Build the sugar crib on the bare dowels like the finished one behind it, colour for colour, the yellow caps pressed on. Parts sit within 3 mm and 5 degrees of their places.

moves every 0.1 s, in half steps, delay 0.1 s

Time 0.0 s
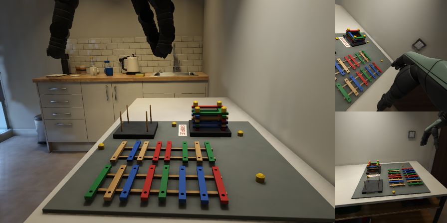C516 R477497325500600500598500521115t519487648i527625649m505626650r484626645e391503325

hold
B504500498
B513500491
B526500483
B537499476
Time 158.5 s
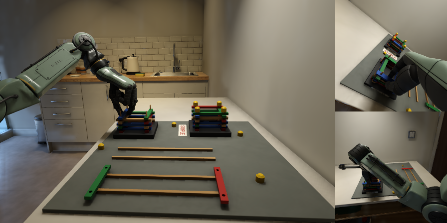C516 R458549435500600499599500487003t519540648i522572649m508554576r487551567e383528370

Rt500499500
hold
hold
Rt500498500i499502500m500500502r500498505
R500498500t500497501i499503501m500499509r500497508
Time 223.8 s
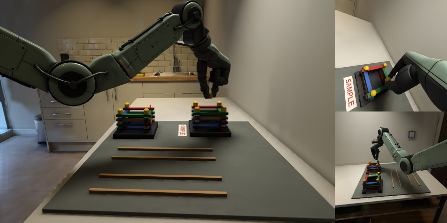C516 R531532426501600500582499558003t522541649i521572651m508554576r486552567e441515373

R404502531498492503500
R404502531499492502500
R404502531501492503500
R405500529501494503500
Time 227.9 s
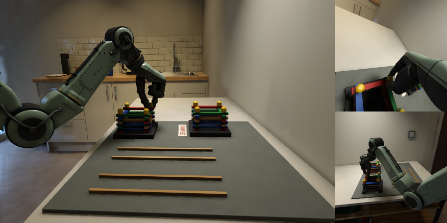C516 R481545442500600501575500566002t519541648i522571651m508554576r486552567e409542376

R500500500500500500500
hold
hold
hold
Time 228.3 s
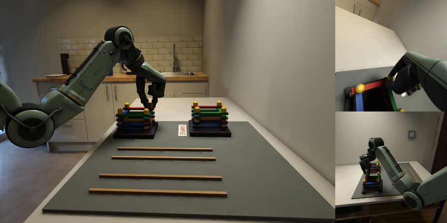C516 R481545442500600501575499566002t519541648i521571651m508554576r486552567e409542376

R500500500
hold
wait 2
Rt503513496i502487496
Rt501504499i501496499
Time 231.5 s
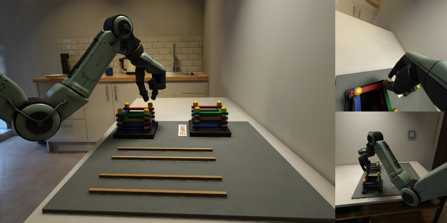C516 R481538442500600501575500566004t520540649i521573650m508552589r487548580e412539379

Rt499504500i500495500
R500502500498500499500t500504500i500495500
Rt501505500i501495500
Rt500505500
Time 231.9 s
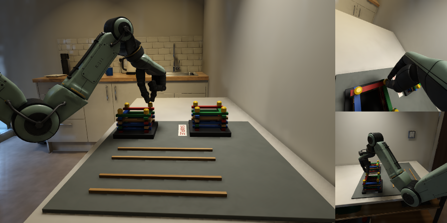C516 R481539442500600500575500566000t519545649i522567650m508552589r487548580e411539379

Rt501504499i501495499
R501504498t501515494i502484494m500500498r500500497
R500508500t502518493i503480492m500500496r500500496
R500510500t501510497i502489497
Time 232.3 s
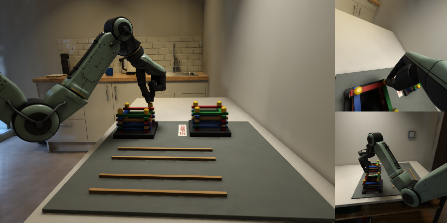C516 R481539442500600500575500566000t520548649i522563651m508552589r487548580e411539379

R500512500t501509497m500500496r500500497
R500516500t503520493i504479492m500500496r500500497
R500520500499500502500t504530486i506470485m500500496r500500497
R500522500m500500496r500501497
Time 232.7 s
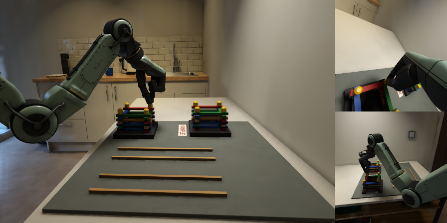C516 R481540442501600500575499566000t519549648i523562650m508552584r487549575e411540378

R502502501500500500500t503518494i503484494r500501497
R500502500499500502500t505531487i506471486m500501497r500501497
hold
Rt503516495i502486495r500501499
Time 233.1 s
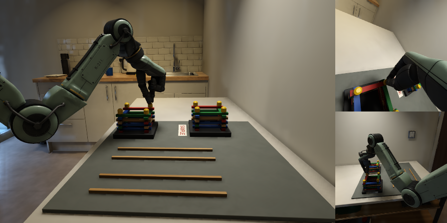C516 R481540442501600500575499566000t519549648i523561650m508552579r487550570e411540378

Rt503512496i502489496m500500501r500501501
Rt502509497i501492497m500500503r500500502
R502500501m500500504r500499503
Rt504527489i505473488m500500502r500500501
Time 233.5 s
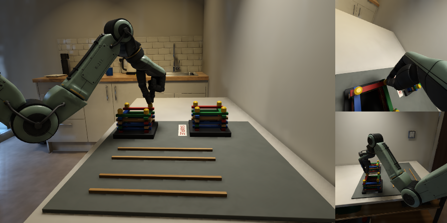C516 R481540442500600500575499566000t518549649i523562650m508553579r487550571e411539378

R500502500t505531486i506469485m500500498r500501499
Rt505529487i506471486m500500496r500501497
R500500500t505523491i505476490
Rt505524490i505475489
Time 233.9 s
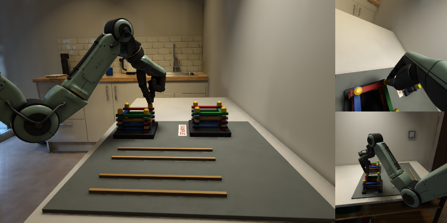C516 R481540443500600500575500566000t517551648i522562650m508553579r487551570e411539378

Rt504517493i503482493
Rt503506498i502494498m500500503r500499502
Rt503507497m500500504r500499503
Rt503504498i502497499m500500504r500499504
Rt501490500i499510501m500500505r500499505
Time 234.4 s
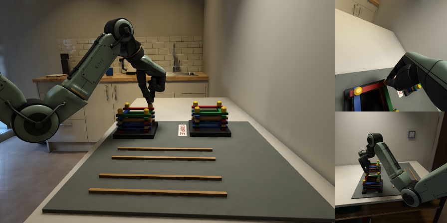C516 R481540443500600500575500566000t518549648i523562650m508553580r487550571e411539379

Rt501477501i498523502m500500507r500499506
Rt501477500i498526501m500500507r500499506
Rt500480500i497520499
hold
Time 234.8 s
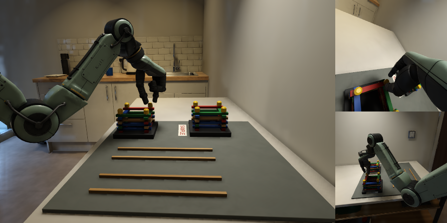C516 R481540443500600500575500566018t519531649i522582652m508553588r487548578e411539378

Rt500495500
hold
Ri500499499
Rt501501500
R499494497
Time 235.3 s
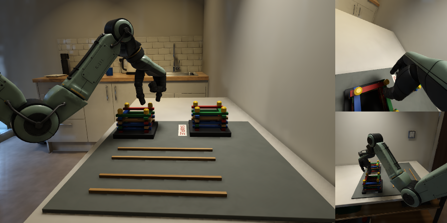C516 R481540443500600500575500566032t519520648i520591650m508553590r487548580e411539378

R499482497
R500468486
R501458464
R504460437
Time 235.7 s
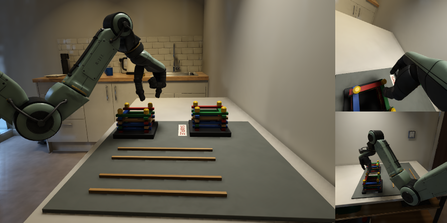C516 R481535440501600500575500566031t520521648i520591650m508553590r487548580e413538379

R507470415
R508482404499500502500
R509490399
R509492399500500500500
